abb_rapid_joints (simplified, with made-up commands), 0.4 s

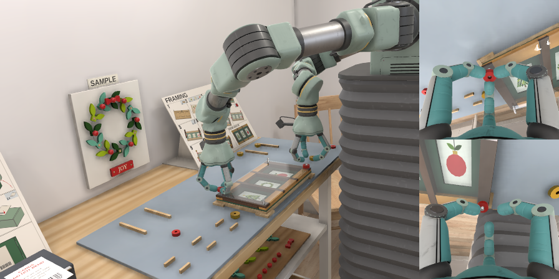R joints 71 -7 -104 105 -143 102 18, 288 122 62, 1 0 -100, -40 -92 -1, 32, tips 0 -24 133, 21 12 133, -21 12 133. L joints 89 63 -123 100 -115 67 -69, 429 412 48, 0 -1 -100, 1 -100 1, 17, tips 0 17 132, 14 -7 132, -14 -8 132. Torso joints 434. Base. Camera -157 1192 492, 59 -76 -28, -80 -59 -9
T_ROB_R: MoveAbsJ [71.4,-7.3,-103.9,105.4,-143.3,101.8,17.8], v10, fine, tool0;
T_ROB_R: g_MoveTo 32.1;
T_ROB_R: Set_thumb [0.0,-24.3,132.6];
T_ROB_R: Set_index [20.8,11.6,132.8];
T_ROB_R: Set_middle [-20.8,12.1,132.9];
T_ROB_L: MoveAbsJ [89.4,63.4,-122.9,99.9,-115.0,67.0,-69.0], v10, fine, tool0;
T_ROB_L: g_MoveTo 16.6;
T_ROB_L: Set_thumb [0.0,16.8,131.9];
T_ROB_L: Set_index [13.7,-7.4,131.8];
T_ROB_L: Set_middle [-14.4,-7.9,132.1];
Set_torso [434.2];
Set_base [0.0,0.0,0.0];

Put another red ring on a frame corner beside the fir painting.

T_ROB_R: MoveAbsJ [73.8,11.6,-107.2,124.0,-146.1,99.6,19.2], v300, fine, tool0;
T_ROB_R: g_MoveTo 32.0;
T_ROB_R: Set_thumb [0.0,-23.9,132.6];
T_ROB_R: Set_index [21.3,11.3,132.7];
T_ROB_R: Set_middle [-20.8,12.4,132.8];
T_ROB_L: g_MoveTo 1.9;
T_ROB_L: Set_thumb [0.0,14.5,130.1];
T_ROB_L: Set_index [9.1,-5.9,129.3];
T_ROB_L: Set_middle [-9.8,-5.4,129.6];
Set_base [-0.1,0.2,0.0];
